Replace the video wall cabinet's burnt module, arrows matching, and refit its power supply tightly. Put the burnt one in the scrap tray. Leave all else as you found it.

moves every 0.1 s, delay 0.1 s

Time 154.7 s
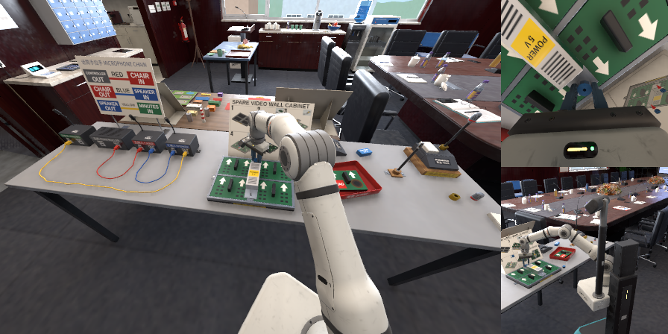C545 R508642404499600499437500577027e530555319

R499501500500559501500
R499501500500559501500
R499501500500560500500
R499501501500560500500
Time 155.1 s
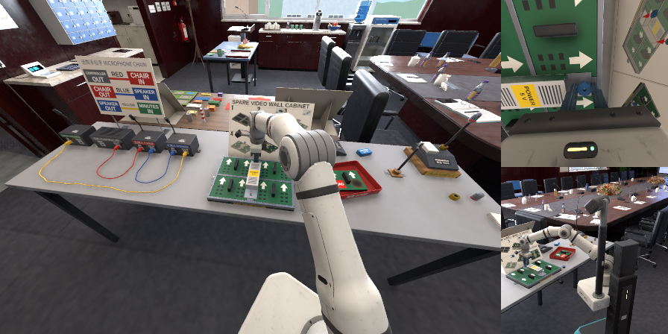C545 R508642403499600499532501595027e530555319

R499501501500559500500
R499501501500559500500
R499501501500560500500
R500501501500560500500
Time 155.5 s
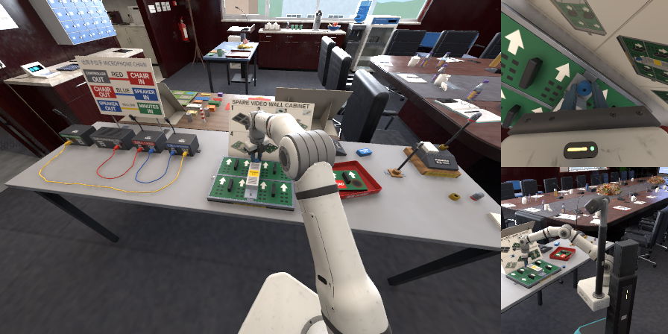C545 R508642403499600499589501545027e530555319

R500501501500559500500
R500501501500559500500
R500501501500559500500
R500501501500560500500
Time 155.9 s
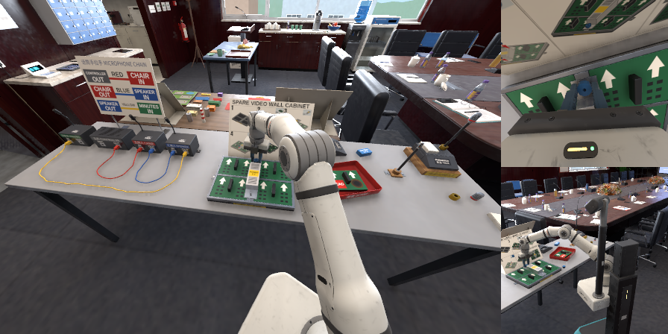C545 R507642403499600499591500459027e530555319

R500501501500560500500
R500501501500559500500
R500501501500559500500
R500501501500560500500
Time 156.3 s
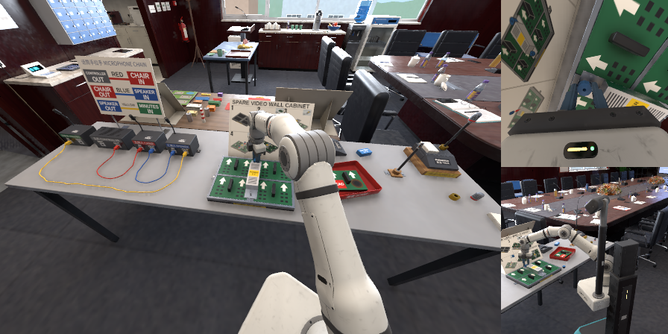C545 R507642403499600499525499403027e530555319

R500501501500560500500
R500501500500559500500
R500501500500559500500
R500501500500555500510
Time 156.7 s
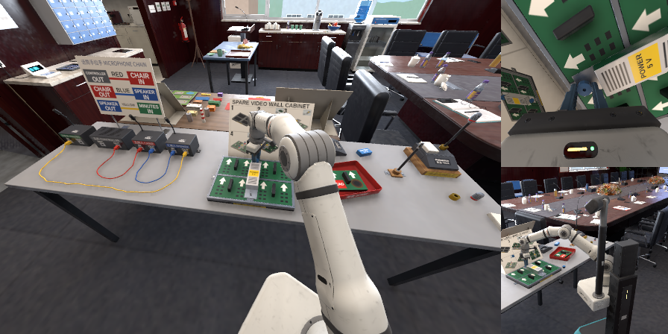C545 R507642403499600499432498427027e530555319

R500501500500535500505
R500501500
hold
R500500500500496500500
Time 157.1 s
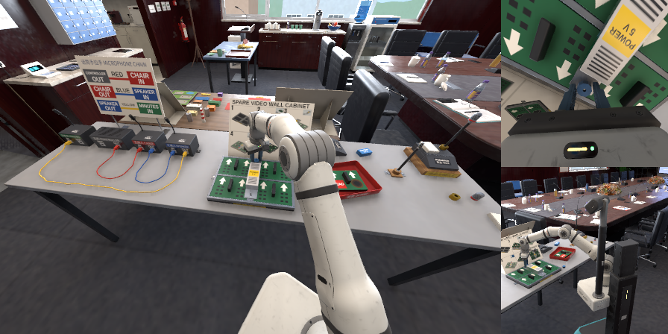C545 R507643404499600499413498451032e530555319

R500500500500475500500
R500500500500453500500
R500499500500443500500
R500499500500441500500
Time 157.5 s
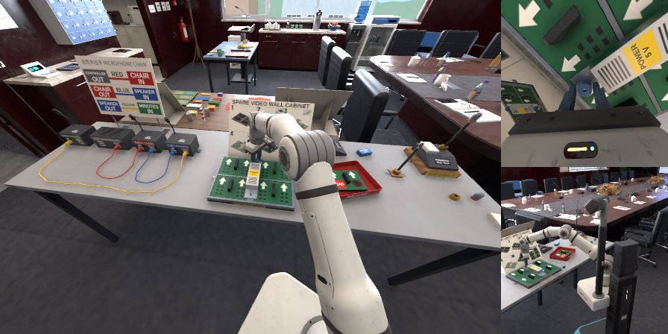C545 R507643404499600499454498411032e530555319

R500500500500441500500
R500500499500441500500
R500500499500441500500
R500499500500441500500
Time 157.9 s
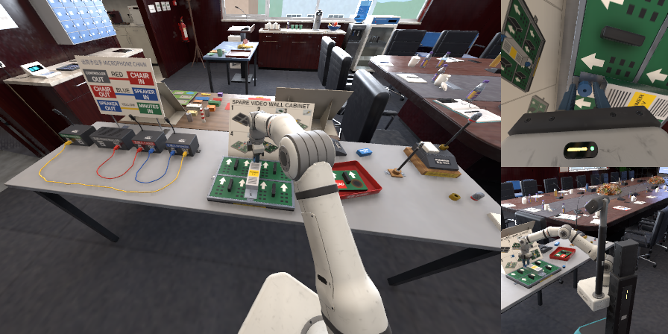C545 R507643403499600499529499404032e530555319

R500500500500441500500
R500500500500441500500
R500500500500441500500
R500499500500441500500
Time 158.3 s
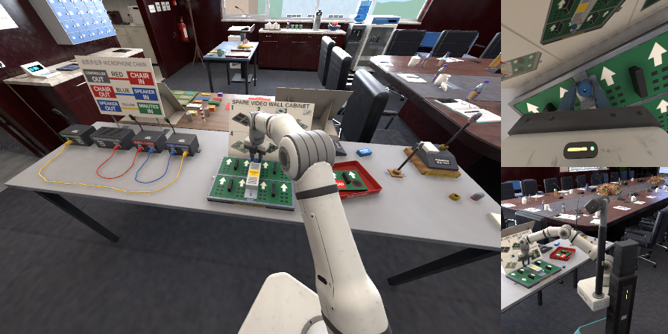C545 R507643404499600499596501473032e530555319

R500500500500441500500
R500500500500441500500
R500500500500441500500
R500500500500441500500
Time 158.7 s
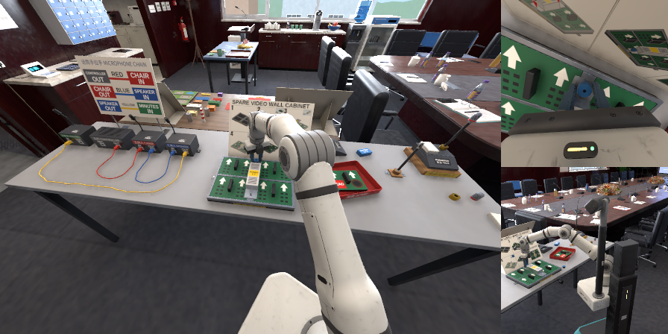C545 R507643404499600499588502548032e530555319

R500500500501441500500
R500499500501441500500
R500499499500442499500
R500500500500446499468
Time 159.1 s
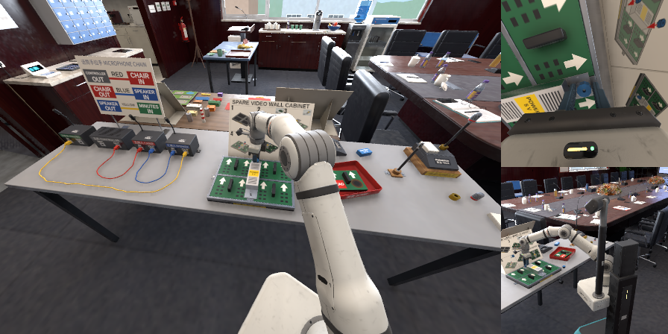C545 R507642404499600499507501600032e530555319

R500500500500465500500
hold
hold
hold
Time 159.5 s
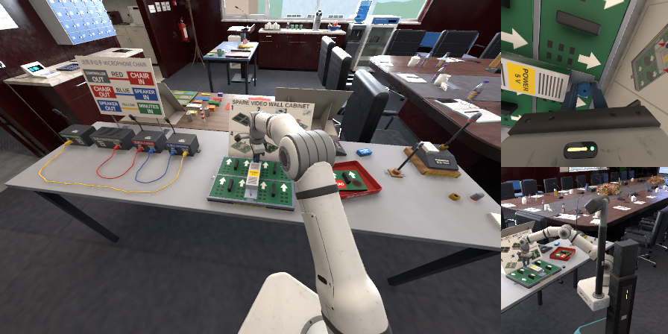C545 R507643403499600499477501597026e530555319

hold
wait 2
R500499501500525500500
R500499501500549500500
R500499501500558500500
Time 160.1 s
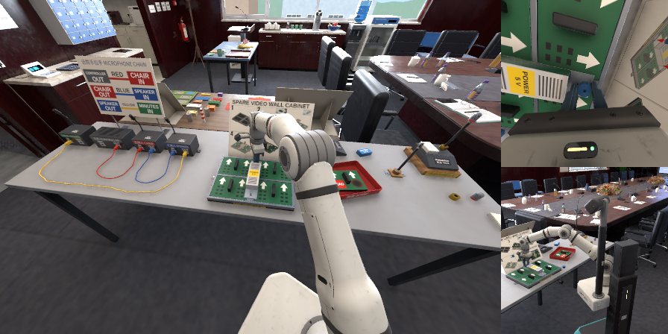C545 R507643403499600499501501600026e530555319

R500499501500560500500
R500499501500560500500
R500499501500560500500
R500499500500560500500
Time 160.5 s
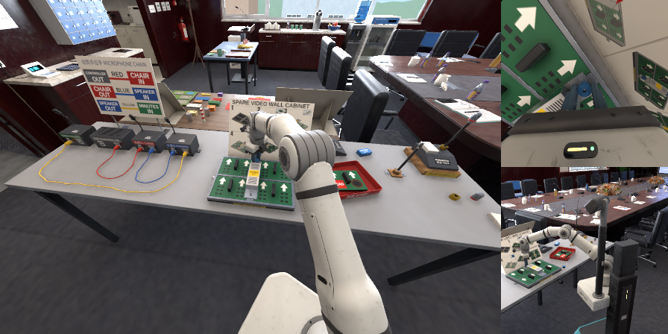C545 R507643403499600499570502571026e530555319

R500499500500560500500
R500499500500560500500
R500499500500559500500
R500499500500559500500
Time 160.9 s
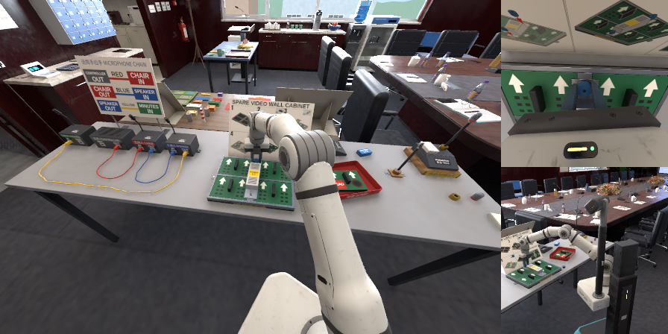C545 R508643403499600499598501478026e530555319

R500499500500558500500
R500499500500548500500
R500499500500537500500
R500499500500532500500
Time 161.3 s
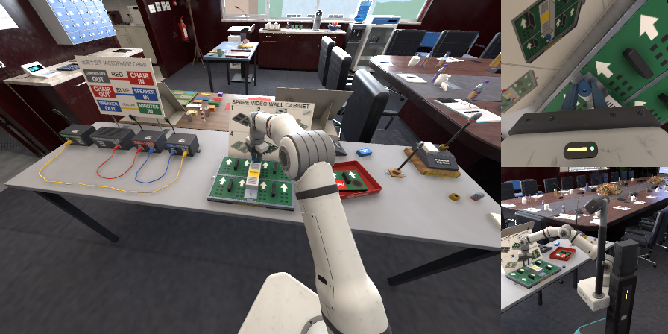C545 R508643403499600499555500417026e530555319

R500499500500532500500
R500499500500532500500
R500499501500530500500
R500499501500520500500
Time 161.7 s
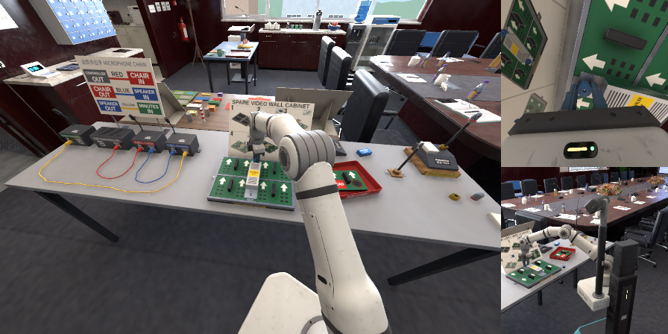C545 R508643403499600499518499402026e530555319

hold
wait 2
R500500500500500500500
hold
hold
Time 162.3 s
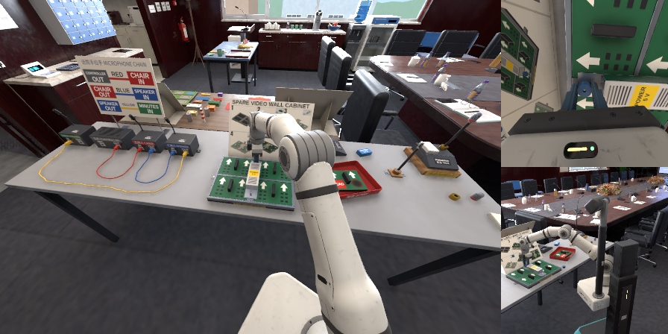C545 R508643403499600499503499400026e530555319

hold
R500500500500500500510
R500500500500500500506
hold
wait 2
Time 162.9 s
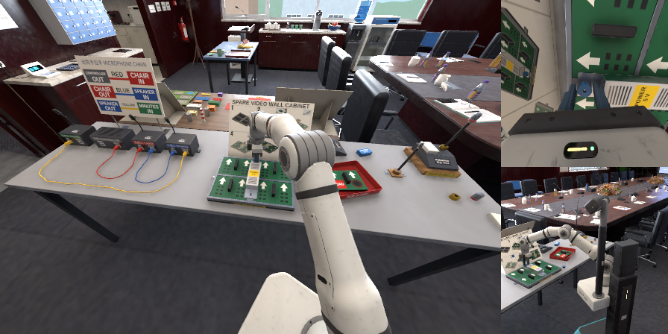C545 R508643403499600499503499400032e530555319

hold
R500491500500502500500
R500481500500501500510
R502471498501492500500
R506469492500483500500
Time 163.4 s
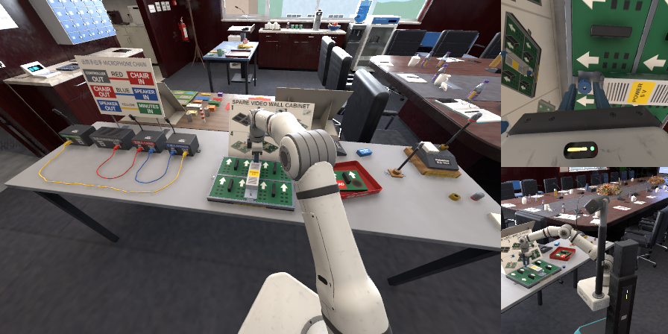C545 R508639403499600499501499400032e531554318

R517479478500478500500
R528491465500475500500
R534497457500474500500
R535499456500474500500
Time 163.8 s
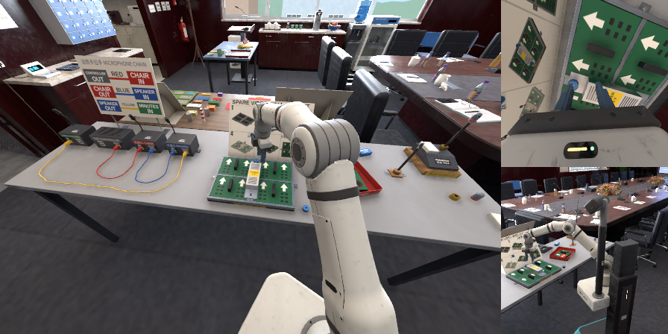C545 R515630395499600499532500405042e535542309

R534500457500475499500
R534499457499475499500
R534499457499474499500
R534500457499474499500
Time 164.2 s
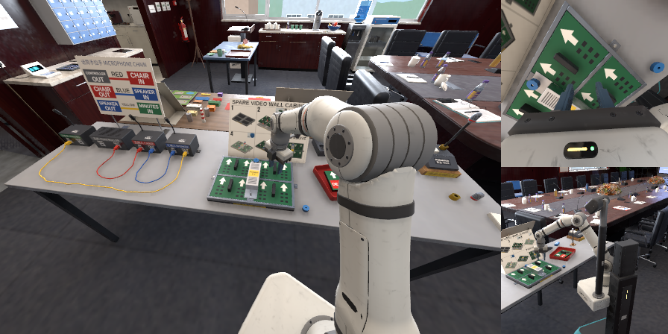C545 R532630373499600500569500427042e545526291

R534500457499475499500
R534499457500475500500
R535499457500474500500
R534502458499474499500
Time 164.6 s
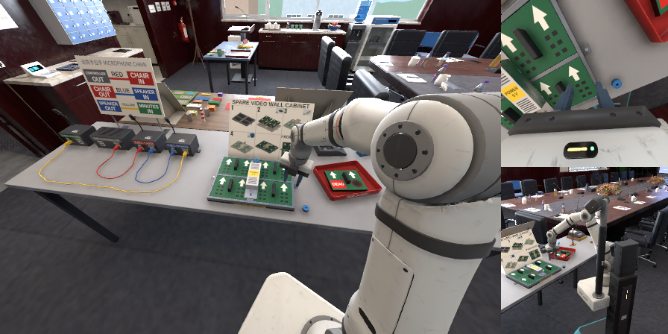C545 R545630357499600500589501454042e549520280

R528513465499473499500
R521524473499472499500
R512529485499477499500
R504527495500485499500
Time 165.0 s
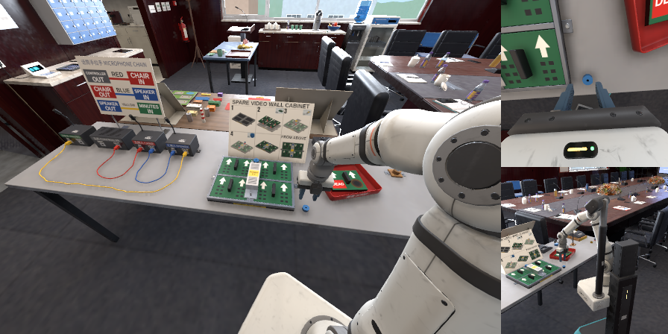C545 R557636342499600500600501493042e554516272

R500518500500491499500
R500510500500495500500
R500504500500498500500
hold
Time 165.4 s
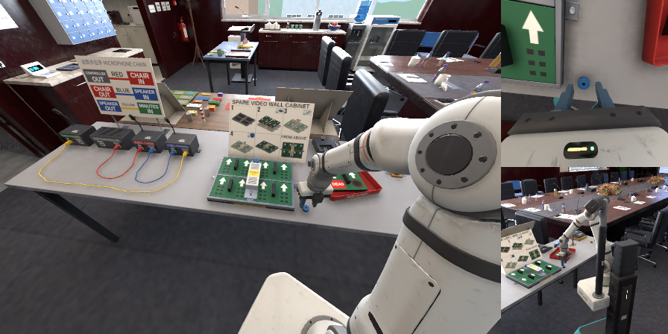C545 R558644340500600500600500510042e554518277

hold
hold
hold
R500501500
R500503500
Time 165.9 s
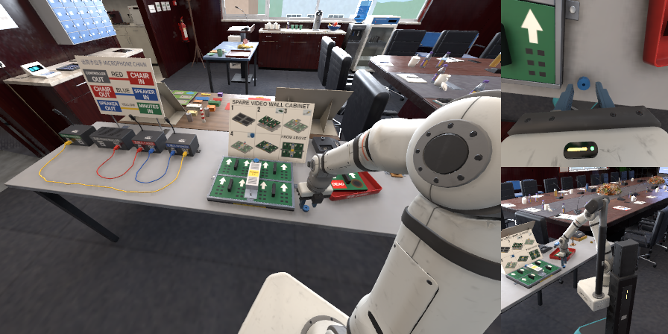C545 R558644340500600500599500510042e554518277

R499505500
R499505500
R499505500
R500505500
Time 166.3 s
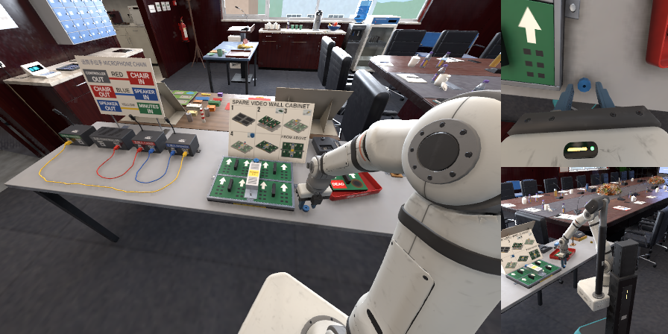C545 R558647340500600500600500510042e554519279

R500506500
R500506500
R499505501
R499505501
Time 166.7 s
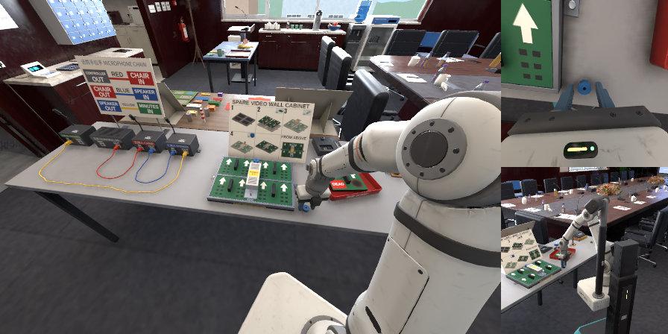C545 R558649341500600500600500510042e554520281

R500504500
hold
hold
R500500500500500501460
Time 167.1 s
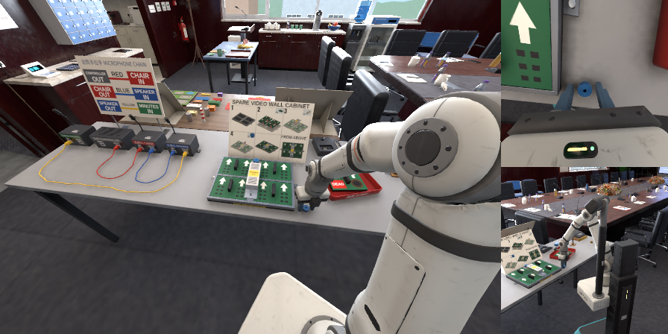C545 R558650341500600500600500510042e554520282

R500500500500500501460
R500500500500500500460
R499500500500500500465
hold
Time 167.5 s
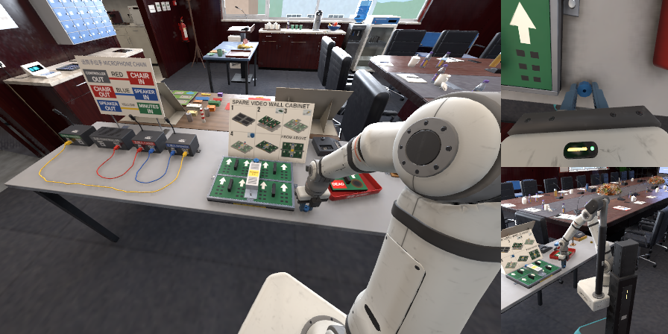C545 R558650341500600500600500510027e554520282

hold
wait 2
R500488500500488500500
R500476500500475499500
R500464500500464499500
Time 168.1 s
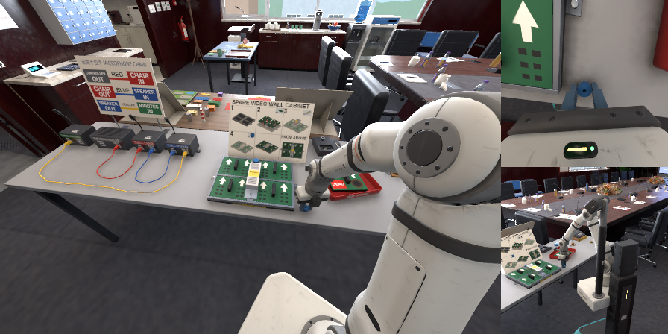C545 R558647341500600500597500522027e554519278

R497460500499455500500
R490463502499450500500
R480472505499449500500
R469484508499449500500
